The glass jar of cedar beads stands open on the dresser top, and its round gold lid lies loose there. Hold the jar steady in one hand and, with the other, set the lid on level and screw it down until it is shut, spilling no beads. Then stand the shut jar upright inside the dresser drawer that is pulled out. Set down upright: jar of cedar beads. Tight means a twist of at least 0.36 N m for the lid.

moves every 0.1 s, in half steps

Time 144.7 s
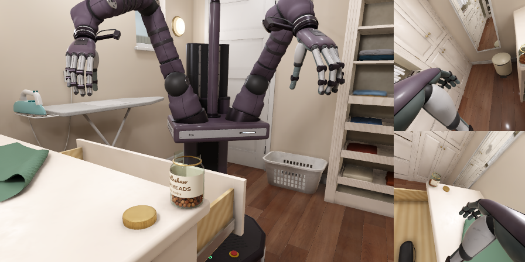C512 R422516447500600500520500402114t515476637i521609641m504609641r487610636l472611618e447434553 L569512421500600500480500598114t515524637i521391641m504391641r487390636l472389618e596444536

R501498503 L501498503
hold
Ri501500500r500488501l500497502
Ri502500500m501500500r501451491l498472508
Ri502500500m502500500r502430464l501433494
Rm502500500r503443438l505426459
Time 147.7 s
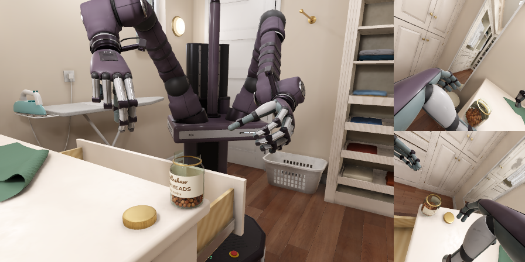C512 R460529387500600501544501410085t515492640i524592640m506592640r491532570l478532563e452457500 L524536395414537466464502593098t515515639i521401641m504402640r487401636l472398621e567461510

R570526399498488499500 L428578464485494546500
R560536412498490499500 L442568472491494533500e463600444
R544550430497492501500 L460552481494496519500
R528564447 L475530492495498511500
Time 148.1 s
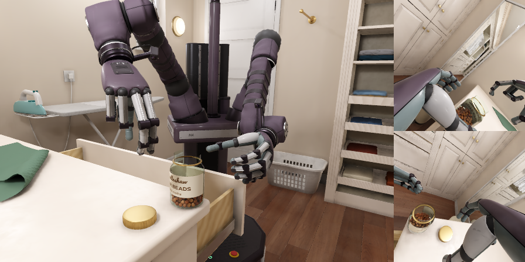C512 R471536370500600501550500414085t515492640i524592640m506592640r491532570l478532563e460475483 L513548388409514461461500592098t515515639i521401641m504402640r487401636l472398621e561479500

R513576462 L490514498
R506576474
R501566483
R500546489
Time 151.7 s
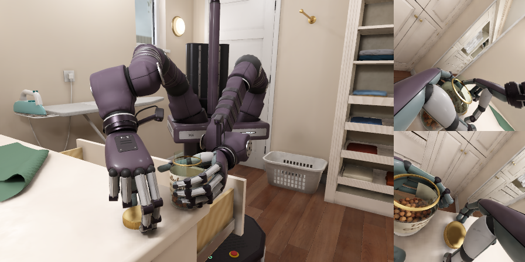C512 R473567362500600500547500412077t515496640i524587640m506587640r491532570l478532563e465496474 L486555377409512461460500592088t515508639i521405641m504407641r488406636l473404621e545500496

Rt500504500i500495500m500495500 L501498503t500494500i500504500m500505500r500505500l500505500
Rt500504500i500495500m500495500 Lt500495500i500504500m500505500r500505500l500505500
Rt500504500i500495500m500495500 Lt500495500i500505500m500505500r500505500l500505500
Ri500495500m500495500 Lt500495500i500505500m500505500r500505500l500505500
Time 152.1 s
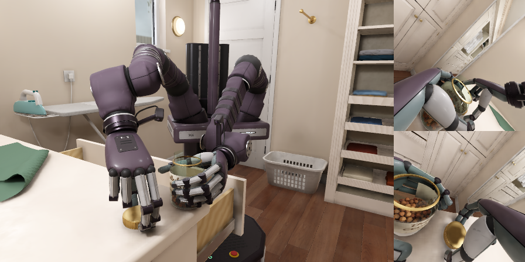C512 R473567362500600500548500412065t515501640i524581640m506580640r491532570l478532563e465496474 L486555377409512461460500592075t515501640i521411641m504413641r488412636l473411621e545500496

Rt500503500i500495500m500495500 Lt500496500i500505500m500505500r500505500l500505500
Rt500503500i500495500m500495500 Lt500497500i500505500m500505500r500505500l500505500
Rt499504500i500495500m500495500 Lt500498500i500505500m500505500r500505500l500505500
Rt499499500i500495500m501500500 Lt500498500i500505500m500505500r500505500l500505500
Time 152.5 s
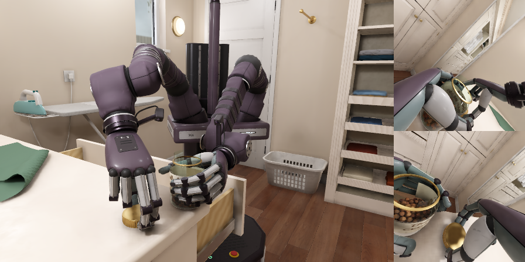C512 R473567362500600500548500412057t515503640i524575641m506575641r491532570l478532563e465496474 L486555377409512460460500592064t515497640i521417641m504420641r488419636l473417621e545500496

Rt500502500i500499500m500499500 Lt500498500i500505500m500505500r500505500l499500500
Rt501511499i499497499m500496498r500501498l500500498 Lt500503500i500505500m500505500r500505500l500499500
Rt501520498i499493498m500491497r500500496l500500497 Li500505500m500505500r500505500
Rt501524497i499489497m500488496r500500496l500500497 Li500505500m500505500r500505500
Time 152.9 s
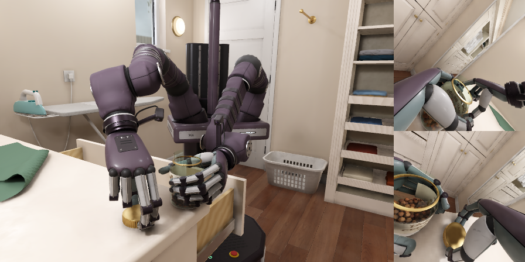C512 R473567362500600500548500412055t516506640i524575641m506576640r491532568l478532561e465496474 L486555377409512461460500592058t515498640i521424641m504426641r488425636l472417621e545500496

Rt501521497i499488497m500487496r500500496l500501497 Li500505500m500505500r500505500
Rt501522497i498486497m500485496r500501496l500501497 Li500506500m500505500r500505500
Rl500501497 Li500506500m500505500r500505500
Rr500501497l500501497 Li500506500m500505500r500505500
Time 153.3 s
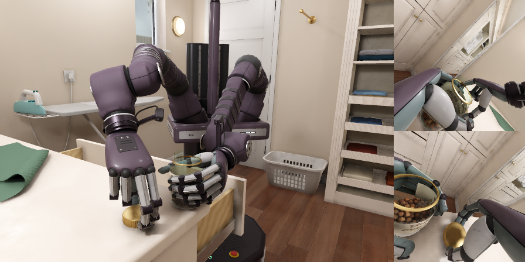C512 R473567362500600500548500412054t516506640i524574640m506575640r491533563l478533557e465496474 L486555377409512460460500592052t515499640i521431641m504433641r488431636l473417621e545500496

Rt500523497r500501497l500501497 Li500506500m500505500r500500499
Li500506500m500505500r500499500
Ri499487497m500487496r500501497l500501497 Li500506500m500505500
Li500500499m500505500
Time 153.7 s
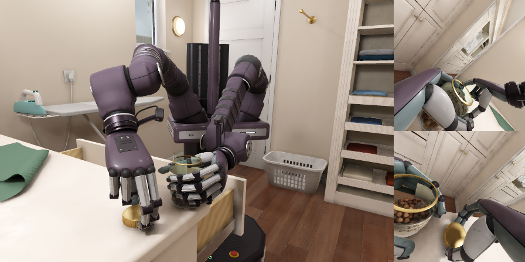C512 R473567362500600500548500412054t516506640i524574640m506575640r491534559l478534554e465496474 L486555377409512461460500592045t515499640i521438641m504439641r488431636l473417621e545500496

Lm500505500
Rr499502499l499501499 Li500498500m500505500
Lm500505500
Li500499500m500505500
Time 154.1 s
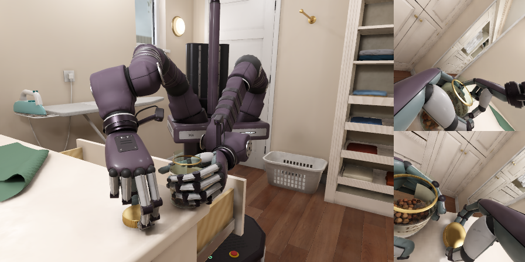C512 R473567362500600500548500412054t516506640i525574640m506575640r490536557l477536552e465496474 L486555377409512461460500592043t515499640i521437641m504446641r488431636l473417621e545500496

Lm500505500
Lm500505500
Lm500506499
Lt500494500i500502499m500501498r500501500
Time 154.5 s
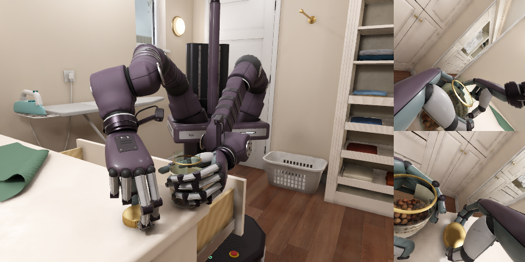C512 R473567362500600500548500412054t516506640i525574640m506575640r490537557l477536552e465496474 L486555377409512461460500592041t515499640i521436640m504451641r488431636l473417621e545500496

Lt500485500i500507498m500502498r500502499l500501500
Lt501478499i499511497m500504497r500503499
R500496504 Lm500506497r500503499
R500490504 Lt500483498i499512498m500513496l500501500
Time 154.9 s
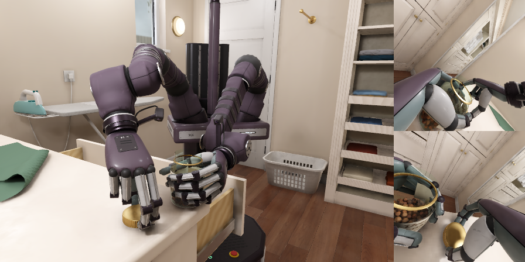C512 R473566362500600500547500412054t516506640i525574640m506575640r490537557l477536552e465496474 L486555377409512460460500592027t516488639i520441639m504451640r488434635l473418621e545500496

R501480507 Li500512497r500502500
R502454512 Ll500501500
R502428516 L503496503l500501500
R502404522 L503482503
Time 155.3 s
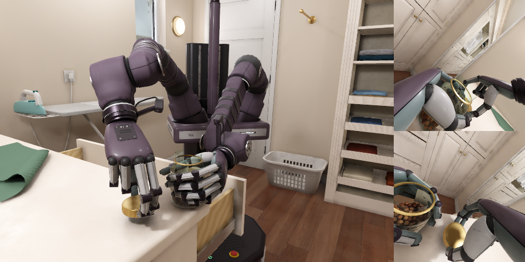C512 R473560363500600500547500412054t516506640i525574640m506575640r490537557l477536552e464491476 L486555377409512461460500592026t516488639i521443639m503452641r488436635l473419621e545500496

R505394530 L502468505t500484498r500502500l500501500
R506388544500494500500 L500452511500502500500
R505388561500486500500 L495450522500504500500
R510390582502470501500 L492460540500510500500
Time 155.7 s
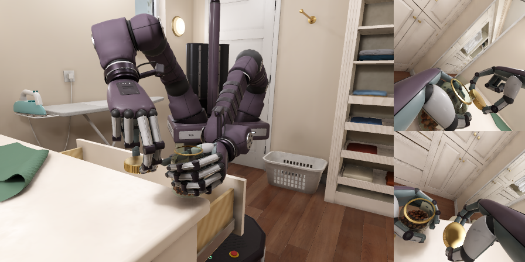C512 R474541370500600499550500414054t516506640i525574640m506575640r490537557l477536552e461476483 L486549378409512461461500592025t516487639i521443639m503452641r488437635l472420621e546494498

R512394598502454501500 L487476564501516498500m502512494r500502500l500501500
R515408606502434501500t502523497m499487497 L481488587501522498500e518446514
R514428607501418498500 L476492605500528500500e519446517
R515454606501408498500 L472494614500530500500
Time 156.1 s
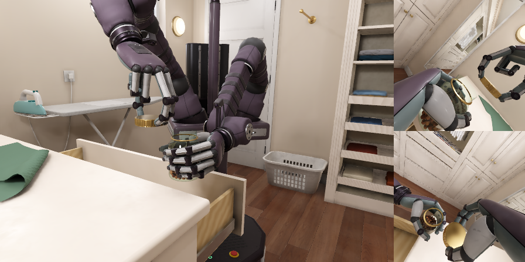C512 R476524387499600499578500437053t517506640i524574640m506575641r490537557l477536552e453464493 L483546392405513472472500596025t516487639i521443639m505452641r488438636l472421621e549483500

R514476603503404499500 L471494618500532500500t499485499r500503499l500501500
R515492601503404499500 L470498620500532500500
R515498601503404499500 L471502618500532500500e516468513
R513498599503404499500 L472510614500532500500e510478508
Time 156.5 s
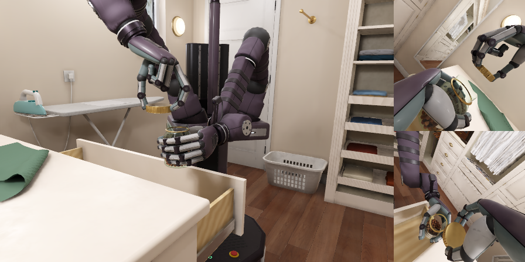C512 R478522405500600499600500492053t517506640i524574640m505575641r490537557l477536552e448463496 L477546414401513490490500600025t515488639i521443639m505452641r488439635l472422621e553475504

R515498599503404499500 L474516606500530500500e505488504
R514500597502404501500t499523497 L479520587500524500500e504498500
R515502595502404501500 L486520566500518500500e502506496
R512502585502406501500 L492514540500512500500e500508496
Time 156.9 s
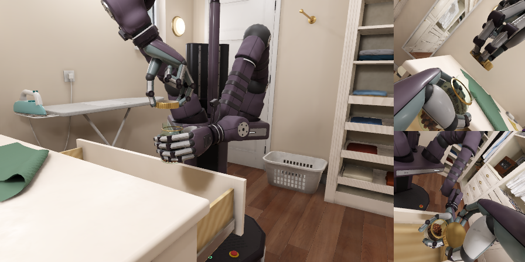C512 R480522423500600499587501549053t516506640i524574640m505575641r490537557l477536552e447462497 L473550431401513505505500600025t515488639i521443639m505452641r488439635l472422621e554473505

R510506571503410499500 L498506521
R507518551504424502500 L499502508
R506528533504440502500
R504536517502460501500
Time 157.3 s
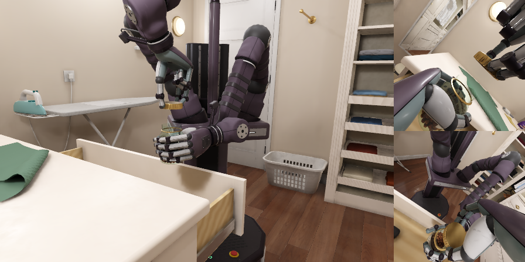C512 R482523432500600499557501582053t516506640i524574640m505575641r490537557l477536552e448462497 L472551433401512508508500600025t515488639i521443639m505452641r488439635l472422621e554473504

R503538508500478500500 Lt501484498m500511495l500501500
R502528505500490500500
R503518503
hold
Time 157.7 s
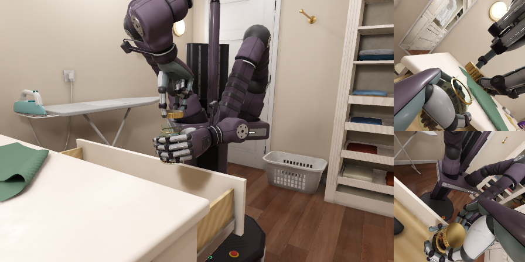C512 R482530433500600500545500590053t516506640i524574640m505575641r490537557l477536552e448464495 L472551433401512508508500600025t515487639i521443639m504452641r488439635l472423621e554473504

hold
R501498503
hold
hold
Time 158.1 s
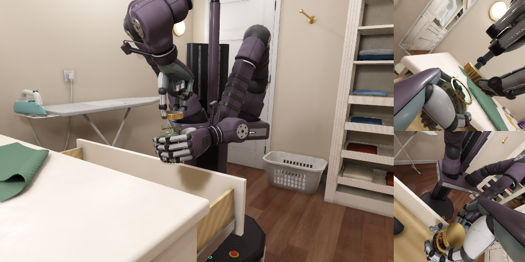C512 R482530433500600500545500589053t516506640i524574640m505575641r490537557l477536552e448464495 L472551433401512508508500600025t515487639i521443639m504452641r488439635l472423621e554473504

hold
hold
R502498501
hold
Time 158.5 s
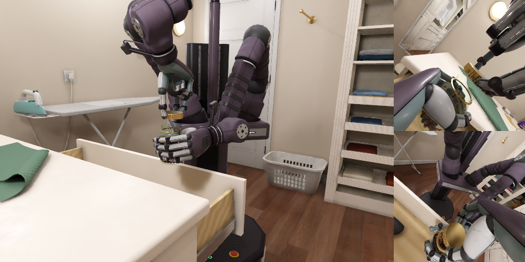C512 R482530433500600500545500589053t516506640i524574640m505575641r490537557l477536552e448464495 L472551433401512508508500600025t515487639i521443639m504452641r488439635l472423621e554473504

hold
R501498503
hold
hold
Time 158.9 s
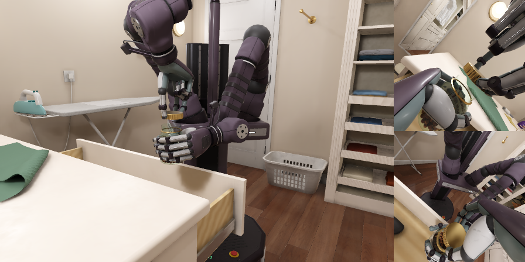C512 R482530433500600500545500589053t516506640i524574640m505575641r490537557l477536552e448464495 L472551433401512508508500600025t515487639i521443639m504452641r488439635l472423621e554473504

R501502503501500498500
R499508502502500496500
R496516500505500493500
R494520500506500492500
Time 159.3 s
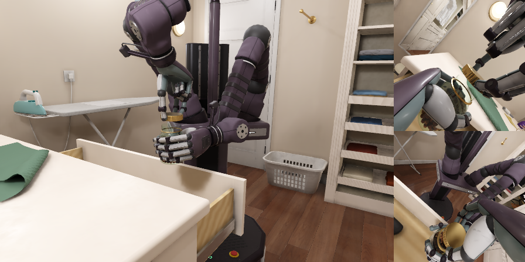C512 R482532433502600501545498589053t516506640i524574640m505575641r490537557l477536552e448465494 L472551433401512508508500600025t515487639i521443639m504452641r488439635l472423621e554473504

R496522500505500493500
R499520502
R503518503501500498500
R502514505
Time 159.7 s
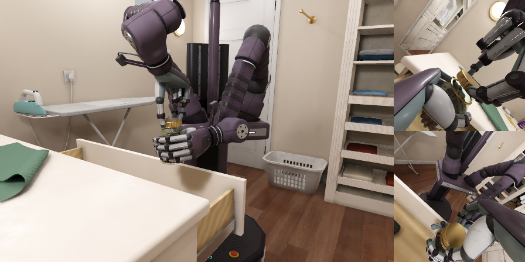C512 R481536433505600504545494589053t516506640i524574640m505575641r490537557l477536552e447468493 L472551433401512508508500600025t515487639i521443639m504452641r488439635l472423621e554473504

R500512504
R501508503 Li499512496r500503499l500501500
hold
Ri497487497m501486496
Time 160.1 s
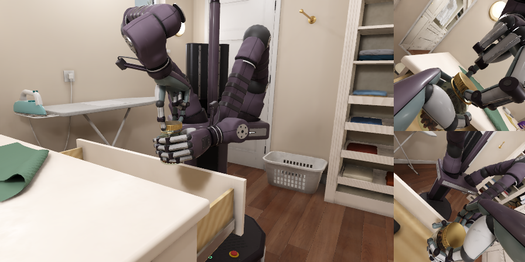C512 R481538433506600503545495589053t515506640i524574640m505575641r490537557l477536552e446468492 L472551433401513508508499600025t516487639i521443639m504452641r487440635l472423621e554473504

hold
hold
hold
R501500503500506500500t502535493i498481495m500481493l500500501 Lt500473495i499517494m501514493r501504499l500502500
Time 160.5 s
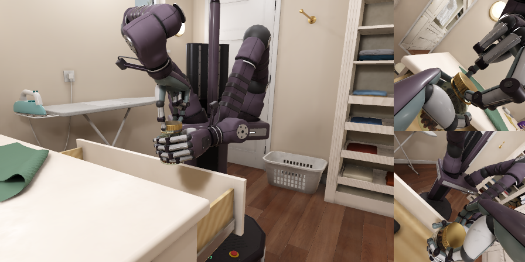C512 R481538433506600503544495589054t515506640i523574640m506575641r490537557l477536552e447468492 L472551433401512508508499600025t516487639i521443639m504452641r487440635l472423621e554473504

R501500503500516500500t503543490i498477494m500477492 Lt501465492i498521492m501516492r501505498
R503500503500540500500m499477491 Lt501465492i498521491l500503500
R503500503502566501500t503544489 Lm503517491r500505498l500503500
R502500505502586501500l500500499 Lt503468493r501503500
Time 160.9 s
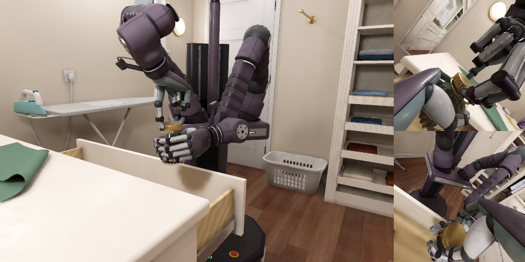C512 R481538433506600502562495578052t515506640i524573640m506574640r490537557l477536553e444466495 L472551433401512508508500600021t514484638i519444638m501453640r487442634l472425621e554473504

R502500505501598503500
R503500503501604503500
R503498503501606503500 Lt502468493i500520493m503516492r500504499l500502500
R501500503502606501500
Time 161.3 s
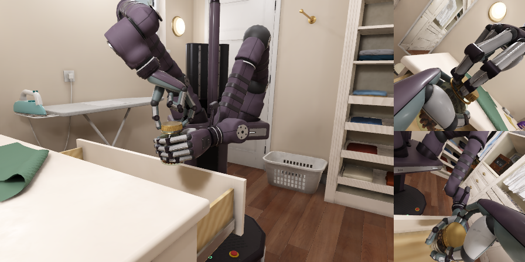C512 R482538433505600500596495527052t515507640i525573640m505575640r490537557l477536552e440456507 L472551433401512508508500600020t515483638i520444638m503453640r488442635l472425621e554474504

R501500503500606500500
R499500502499608502500 Lm498514494r501504498
R499500502501606503500
R501500503501600503500
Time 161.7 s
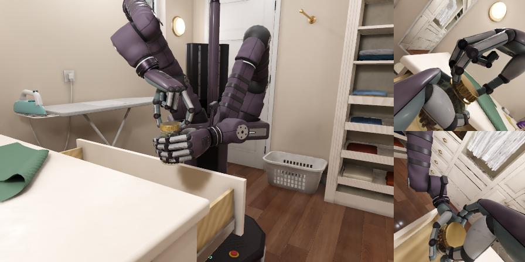C512 R482538433503600499592497462052t515507640i525573641m505575640r490537557l477536552e443445522 L472551433401512508508500600020t514483638i520443638m504453640r488443635l472426621e554474504

R501502503501592503500 Lt504469493i499521492m501516492r500503499l500503499
R499500502498580504500
R499500502498562504500t504543489i496477493m500476492
R499500502498550504500
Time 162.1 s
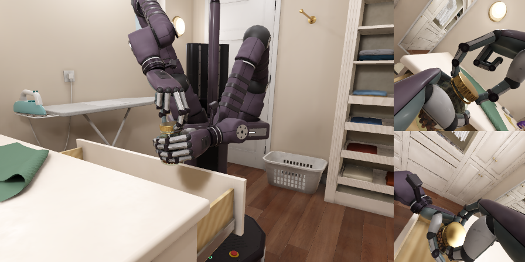C512 R481538432502600499562498421052t515507640i524574641m505575641r490537557l477536552e448439531 L472551434401512508508500600020t515483638i520443638m505454640r488444635l472427620e554474504

R501500503499544502500 Li500520493m500515492l500502500
R500500504499542502500
R500500504499542502500 Li499521492
R502498505499542502500e527488513 Li498518493r501502500l501502500
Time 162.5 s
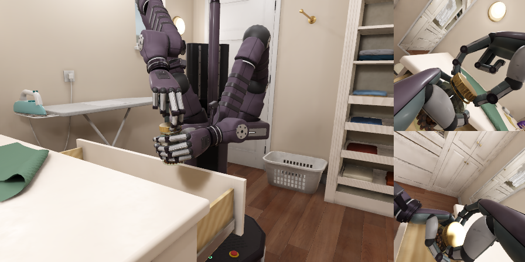C512 R481539432501600499539499408052t516508640i524575641m505576642r490537557l477536552e451437534 L472551434401512508508500600018t514482637i521445638m501455639r487445634l472428620e553473504

R503498503499540502500
R503498503499542502500
R501498503499542502500t503541490i497475493m501474490 Li499519493r501503499l500502500
R500498504499550502500
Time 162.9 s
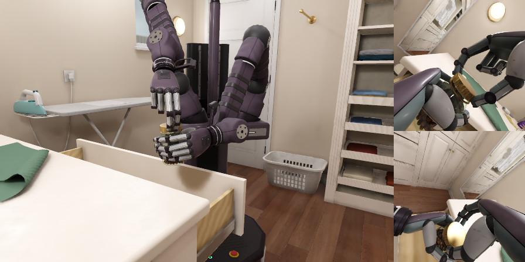C512 R482539432500600500514500401052t515508640i524575641m506576642r490537557l477536552e455435535 L472551434401512508508501600018t513482638i521445637m501455639r488446635l472429620e553473504

R499498502501570503500
R499498502500590504500e545496480
R499498502500602506500
R499498502500606506500 Lt505469493l499502500
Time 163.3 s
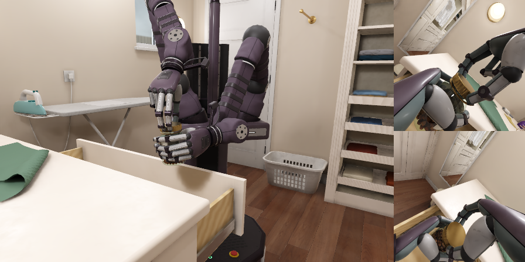C512 R481539432500600502465502406053t515508640i524575641m507576642r490537557l477536552e461435533 L472551434401512508508501600018t513482638i521445637m501454639r488446635l472429620e553474504

R498498504500608506500
R498498504500608506500
R500500504501606507500
R500500504501606507500
